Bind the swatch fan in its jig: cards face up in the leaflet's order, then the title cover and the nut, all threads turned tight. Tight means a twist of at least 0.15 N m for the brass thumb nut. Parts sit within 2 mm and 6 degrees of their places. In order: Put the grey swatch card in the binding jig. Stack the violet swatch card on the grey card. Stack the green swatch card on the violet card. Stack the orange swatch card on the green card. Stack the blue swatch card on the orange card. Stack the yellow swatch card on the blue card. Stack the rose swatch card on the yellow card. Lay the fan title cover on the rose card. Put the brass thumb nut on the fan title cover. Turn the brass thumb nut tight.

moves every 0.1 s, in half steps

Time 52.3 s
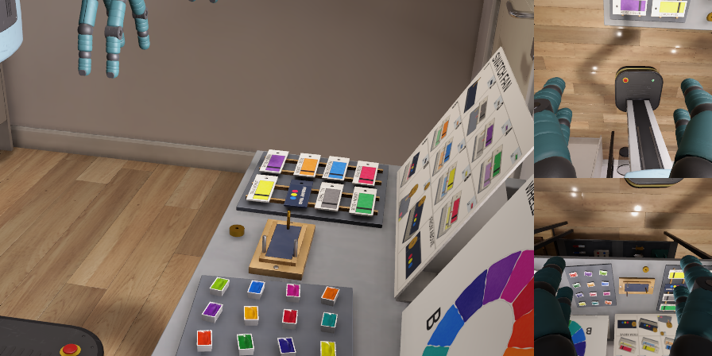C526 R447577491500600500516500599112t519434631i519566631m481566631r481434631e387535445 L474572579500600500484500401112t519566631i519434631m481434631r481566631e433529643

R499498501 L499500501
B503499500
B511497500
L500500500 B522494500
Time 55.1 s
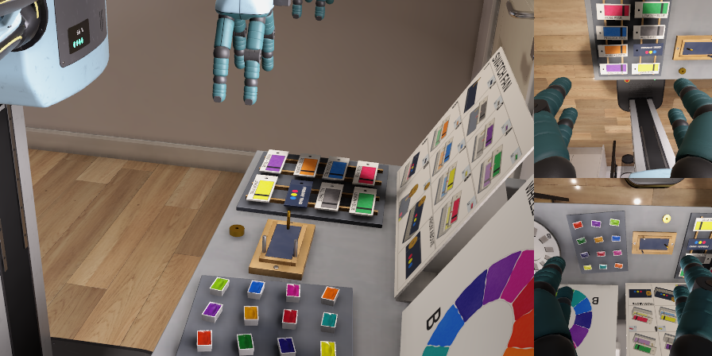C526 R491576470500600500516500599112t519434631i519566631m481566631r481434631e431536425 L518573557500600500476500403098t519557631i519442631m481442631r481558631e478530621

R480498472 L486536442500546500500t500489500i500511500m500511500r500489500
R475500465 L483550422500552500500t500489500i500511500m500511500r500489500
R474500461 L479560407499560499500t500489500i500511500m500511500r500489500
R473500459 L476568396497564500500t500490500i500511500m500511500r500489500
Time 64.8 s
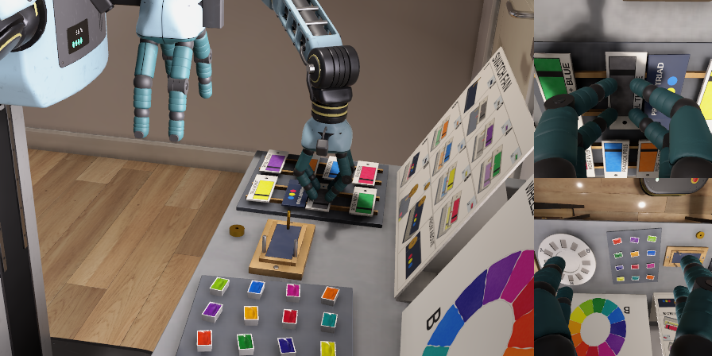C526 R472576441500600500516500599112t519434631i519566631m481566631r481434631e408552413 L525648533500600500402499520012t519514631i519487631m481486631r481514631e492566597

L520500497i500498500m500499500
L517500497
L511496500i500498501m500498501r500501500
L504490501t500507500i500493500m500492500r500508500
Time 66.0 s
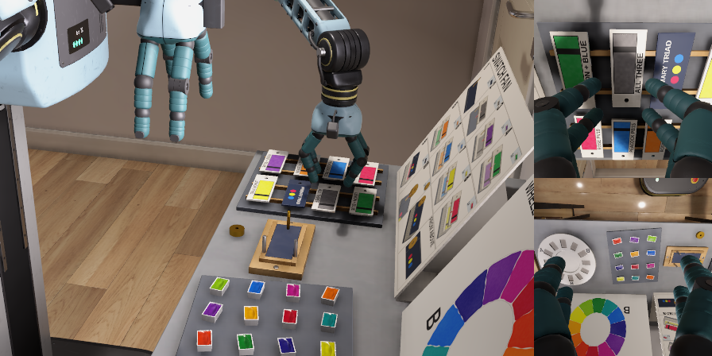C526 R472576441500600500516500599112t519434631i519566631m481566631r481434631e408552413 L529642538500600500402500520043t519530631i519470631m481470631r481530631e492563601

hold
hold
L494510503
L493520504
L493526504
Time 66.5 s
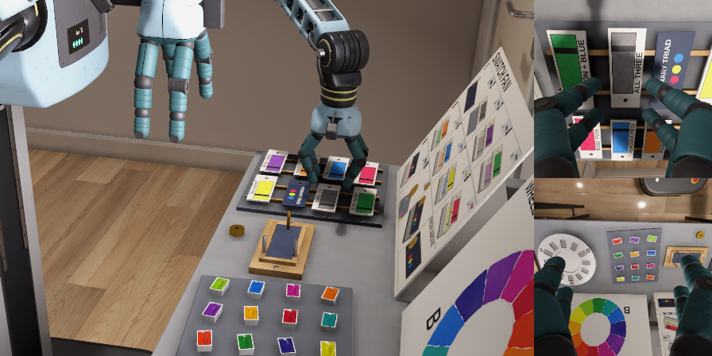C526 R472576441500600500516500599112t519434631i519566631m481566631r481434631e408552413 L529643538500600500402500520043t519530631i519470631m481470631r481530631e492564601

L496526501
L497526503
L497524503
L497516503
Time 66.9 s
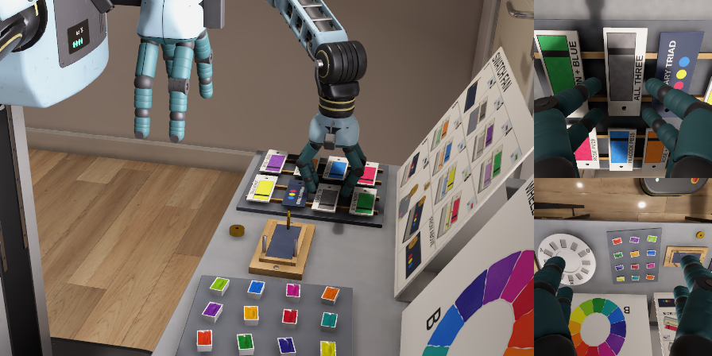C526 R472576441500600500516500599112t519434631i519566631m481566631r481434631e408552413 L528648538499600500402499520043t519530631i519470631m481470631r481530631e492566600

L499508501
hold
Lt500494500i500506500m500506500r500494500
Lt500488500i500512500m500512500r500488500
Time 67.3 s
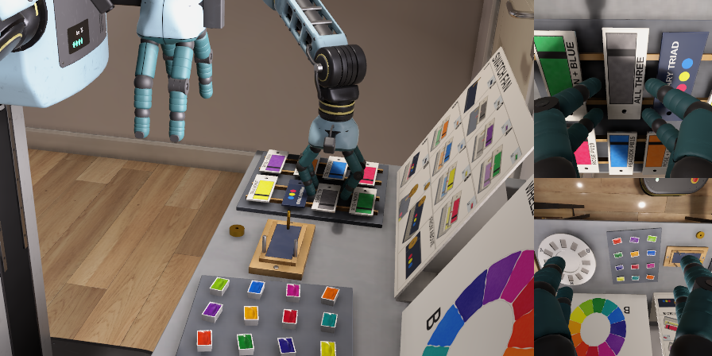C526 R472576441500600500516500599112t519434631i519566631m481566631r481434631e408552413 L528649538500600500402500520042t519529631i519471631m481471631r481529631e492567600

Lt500488500i500512500r500488500
Lt500498499i500504499m500504499r500495499
Lt500495498i500510497m500509497r500490497
Lt500493498i500512496m500511497r500488496
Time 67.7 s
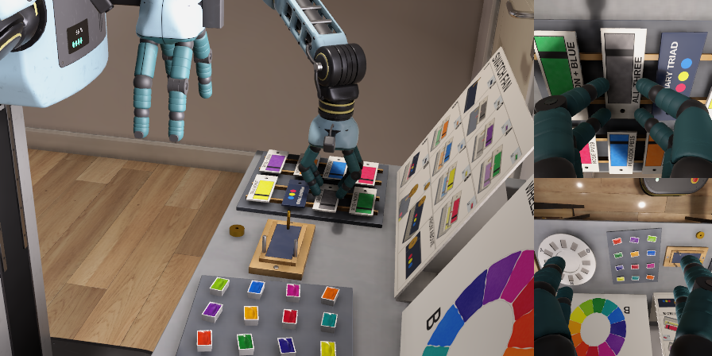C526 R472576441500600500516500599112t519434631i519566631m481566631r481434631e408552413 L528648538500600500402500520025t519520630i519479631m481480630r481520631e492567600

Li500512497m500511498r500488497
Lt500493498i500512496m500511497r500488496
Lt500492498i500513496m500512496r500487496
Lt500491497i500514495m500514495r500486495
Lt500490497i500516495m500515495r500484495
L499496501i500517494m500516494r500483494
L499482501t500488496i500518493m500518493r500482493
L494466494i500519492m500519492r500481492
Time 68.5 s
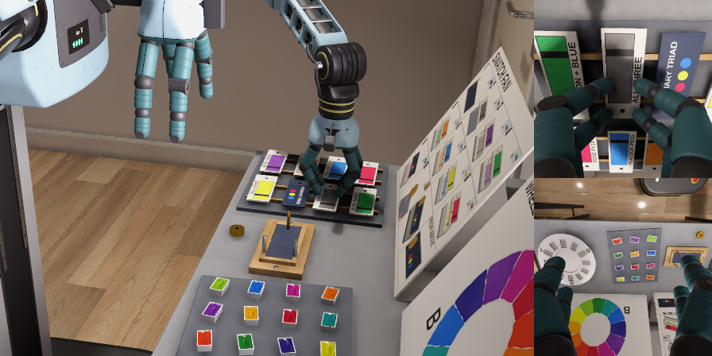C526 R473576441500600500516500599112t519434631i519566631m481566631r481434631e408552413 L528647538500600500402500520021t519519630i519481631m481481630r481519631e492566600

L488448483t500487495i500521491m500520492r500479491
L474440458t500486495i500522491m500521491r500478491
L458438429500498500500t500485494i500523490m500523490r500477490e498466453
L445444402t500484494i500524489m500524490r500476489
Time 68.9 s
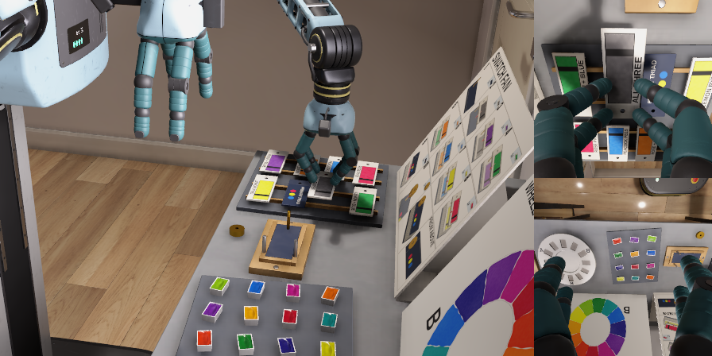C526 R472576441500600500516500599112t519434631i519566631m481566631r481434631e408552413 L524638530500600500402500520021t519519630i519481631m481481630r481518631e492562598

L436458385i500525488m500525489r500475488
L432472378t500483493i500527488m500526488r500473487
L430488377t500482492i500528487m500527487r500472486
L435500389t500481492i500529486m500528486r500471486
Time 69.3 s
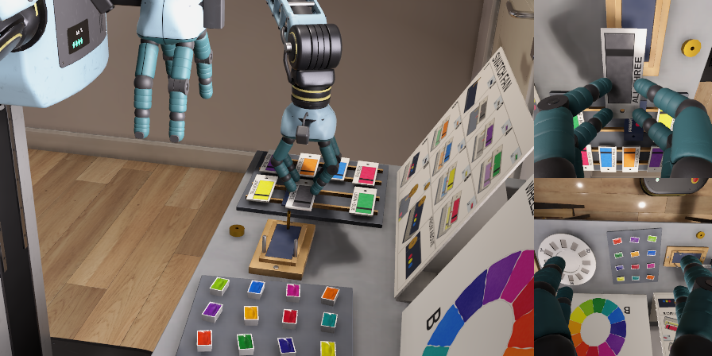C526 R472576441500600500516500599112t519434631i519566631m481566631r481434631e408552413 L514634510500600501402499519021t519519630i519481631m481481631r481518631e491560583

L448510413499500499500i500530485m500529486r500470485
L465516441t500480491i500531484m500530485r500469484
L480520466
L488518486
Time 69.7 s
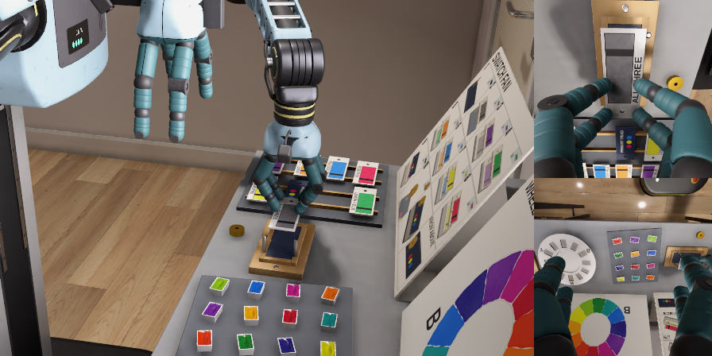C526 R472576441500600500516500599112t519434631i519566631m481566631r481434631e408552413 L509636500500600501402500519021t519519630i519481631m481481631r481518631e487563572

L493512496
hold
hold
hold
L500504503
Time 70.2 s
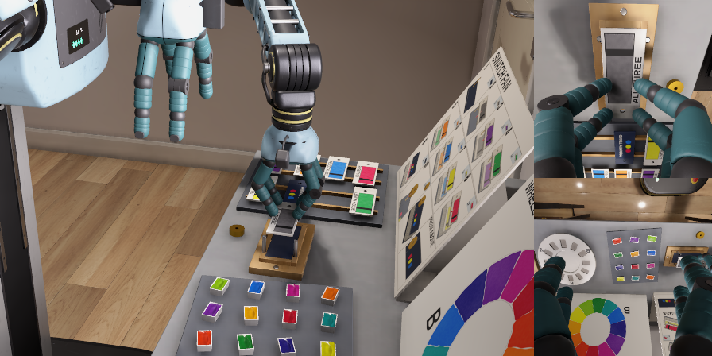C526 R472576441500600500516500599112t519434631i519566631m481566631r481434631e408552413 L508638499500600500402500519021t519519630i519481631m481481631r481518631e487564571

L500510503499500501500
L500516503
L499520501
L497522503
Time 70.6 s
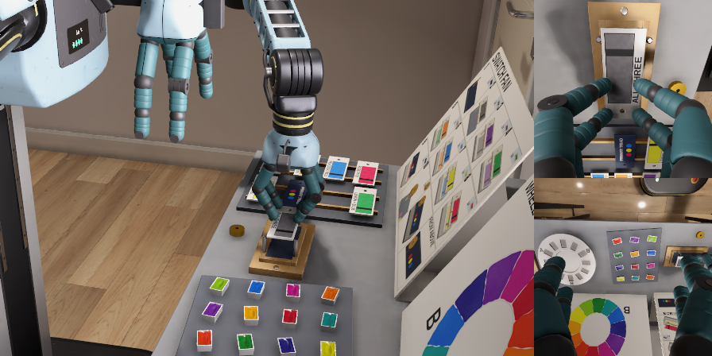C526 R472576441500600500516500599112t519434631i519566631m481566631r481434631e408552413 L508640499499600500402499519021t519519630i519481631m481481631r481518631e487565571

L497522503
hold
hold
L499502501
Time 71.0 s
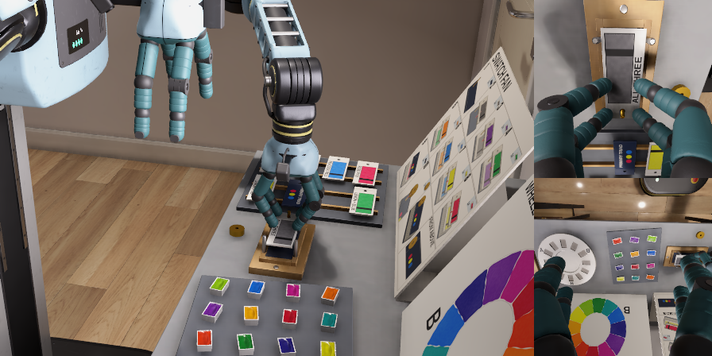C526 R472576441500600500516500599112t519434631i519566631m481566631r481434631e408552413 L508643499499600500402499519021t519519630i519481631m481481631r481518631e487567570

hold
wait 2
L499504501
L499510501
L497518503
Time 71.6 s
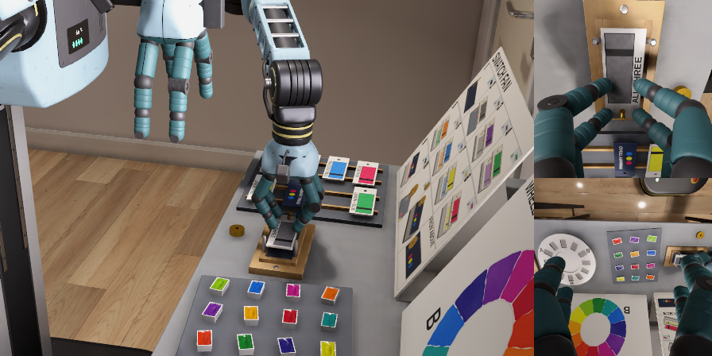C526 R472576441500600500516500599112t519434631i519566631m481566631r481434631e408552413 L508644499499600500402499519021t519519630i519481631m481481631r481518631e487567570

L497520503
L499518504
L500514503i500530485r500470485
L499510501t500486494i500523490m500522490r500478490
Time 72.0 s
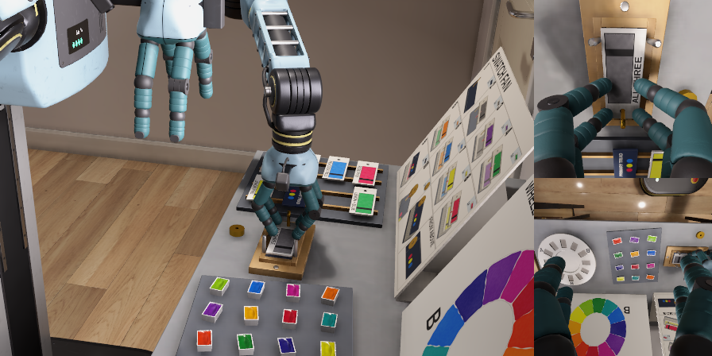C526 R472576441500600500516500599112t519434631i519566631m481566631r481434631e408552413 L508647499499600500402499519021t519519630i519481631m481481631r481518631e487569570

Lt500498498i500506497m500506497r500494497
Lt500506500i500494500m500494500r500506500
L497500503500500500500t500508501i500492501m500492501r500508501
Lt500508502i500491501m500491501r500509501
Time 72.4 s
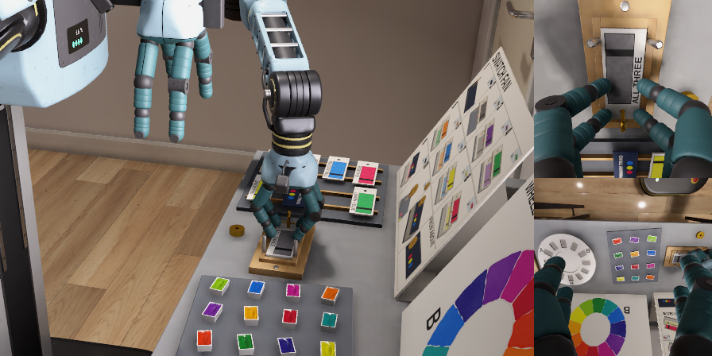C526 R472576441500600500516500599112t519434631i519566631m481566631r481434631e408552413 L508647499500600500402500519028t519523630i519479630m481479630r481521630e486569569

Lt500504501i500491501m500492501
Lt500501500i500496500m500497500r500502500
Li500499500m500500501
Lt500499500i500502500m500501500
hold
Lm500501500
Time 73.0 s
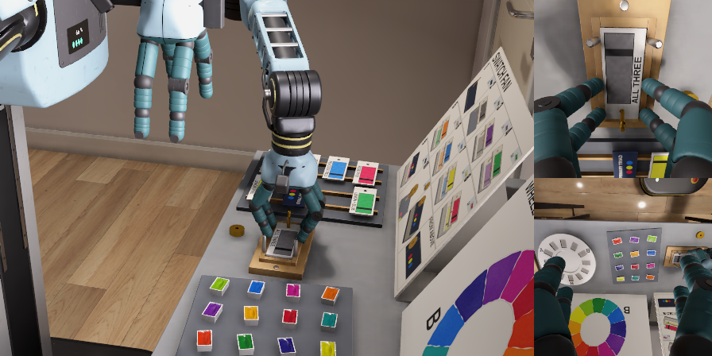C526 R472576441500600500516500599112t519434631i519566631m481566631r481434631e408552413 L508647499500600500402500519036t519526631i519474631m481474631r481527631e486569569

hold
hold
L499472501t500504500i500496500m500496500r500503500
L499444507
L498426537
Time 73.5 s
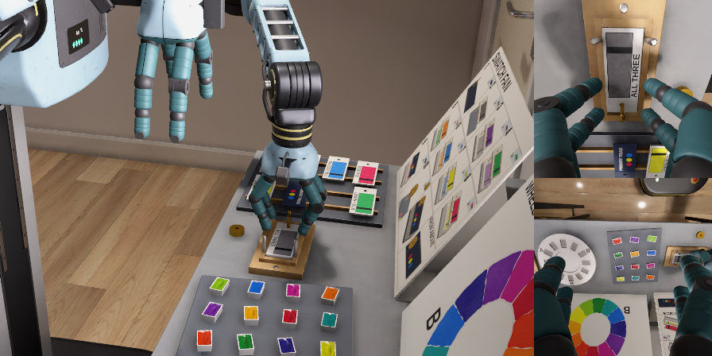C526 R472576441500600500516500599112t519434631i519566631m481566631r481434631e408552413 L508643500500600500402500519042t519529631i519471631m481471631r481529631e487567570

L497426569
L496444605
L495464629e523454623
L495482643e515462631
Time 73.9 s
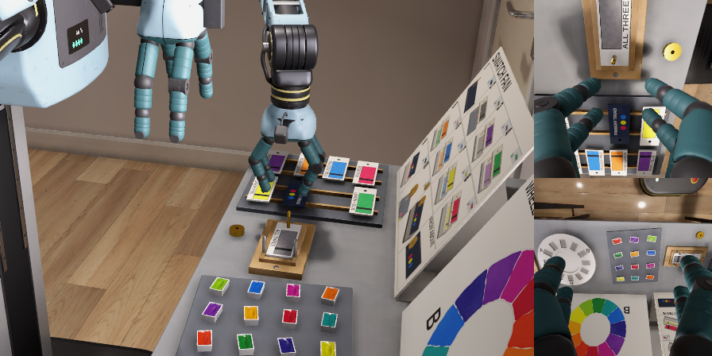C526 R472576441500600500516500599112t519434631i519566631m481566631r481434631e408552413 L508634516501600499402501519044t519530631i519470631m481470631r481529631e491559586

L494492647
L492498649
L492504649
L492508649
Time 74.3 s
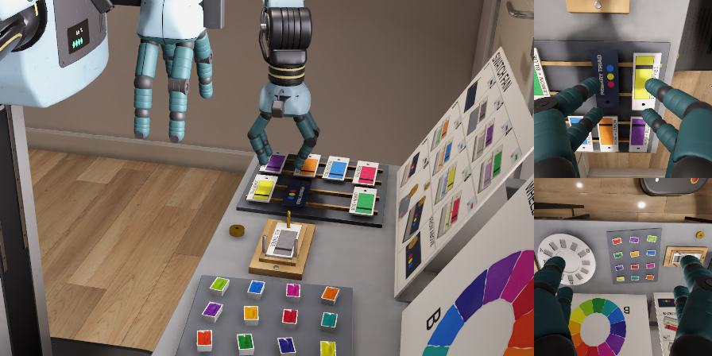C526 R472576441500600500516500599112t519434631i519566631m481566631r481434631e408552413 L507634539500600499402501519044t519530631i519470631m481470631r481529631e491555608

L492512649
L494518647e457502619
L494522642e449504613
L493526622
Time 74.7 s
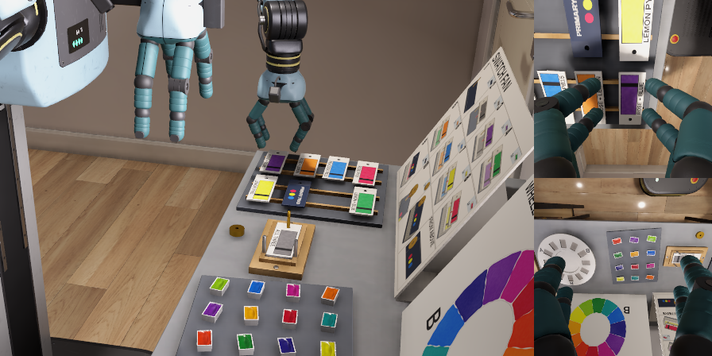C526 R472576441500600500516500599112t519434631i519566631m481566631r481434631e408552413 L506637562500600499402500519044t519530631i519470631m481470631r481529631e484555629

L494528598
L495528568
L495526543
L498518523
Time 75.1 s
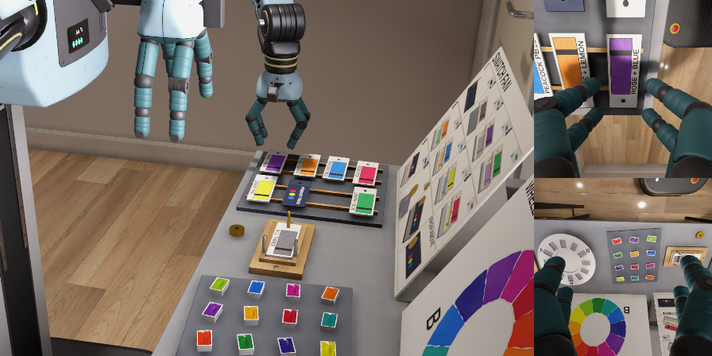C526 R472576441500600500516500599112t519434631i519566631m481566631r481434631e408552413 L506641573500600500402500519044t519530631i519470631m481470631r481529631e478557638

hold
hold
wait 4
L499500499
hold
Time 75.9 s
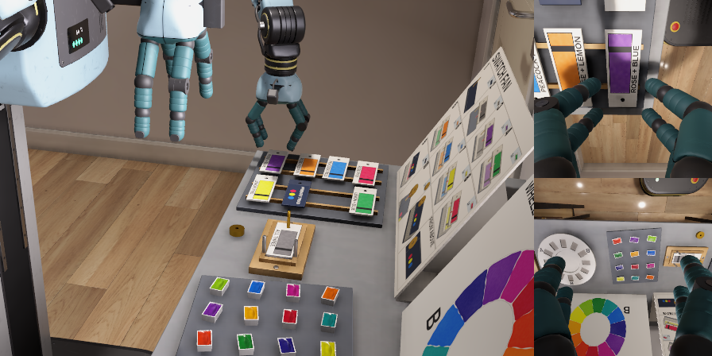C526 R472576441500600500516500599112t519434631i519566631m481566631r481434631e408552413 L506642573500600500402500519044t519530631i519470631m481470631r481529631e478557639

hold
hold
hold
L499518504
L499536504501500499500
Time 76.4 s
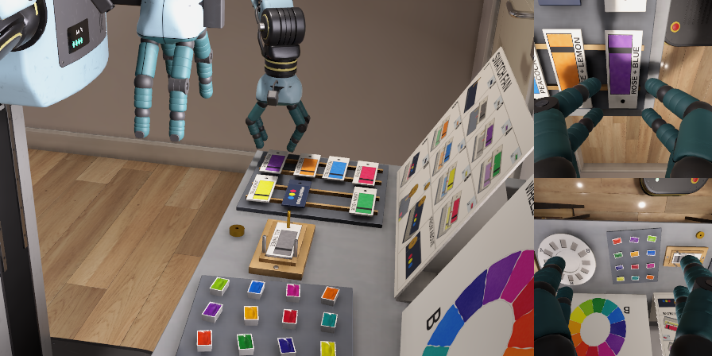C526 R472576441500600500516500599112t519434631i519566631m481566631r481434631e408552413 L506643574499600500402499519044t519530631i519470631m481470631r481529631e478558639

L499542504
L500534503
L499522501
L499510501
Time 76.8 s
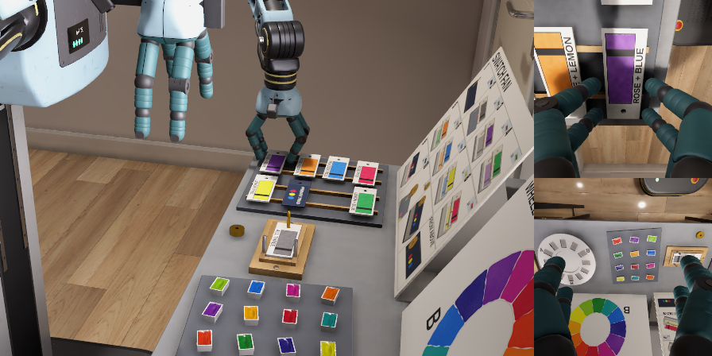C526 R473576441500600500516500599112t519434631i519566631m481566631r481434631e408552413 L506649574500600501402500519044t519530631i519470631m481470631r481529631e479560637

hold
Lt500494500i500506500m500506500r500494500
Lt500488500i500512500m500512500r500488500
Li500512500m500512500
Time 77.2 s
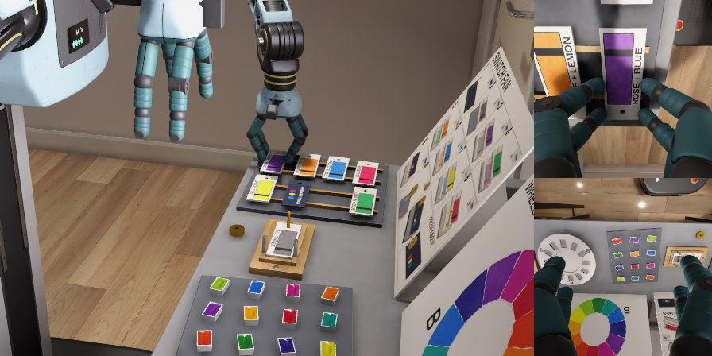C526 R472576441500600500516500599112t519434631i519566631m481566631r481434631e408552413 L506649574500600501402500519032t519523632i519475631m481475632r481524631e479560637

Lt500496498i500506498m500507498r500493498
Lt500497498i500507497m500507497r500494497
Lt500492498i500511497m500511497r500489497
Li500511498m500510498r500490498
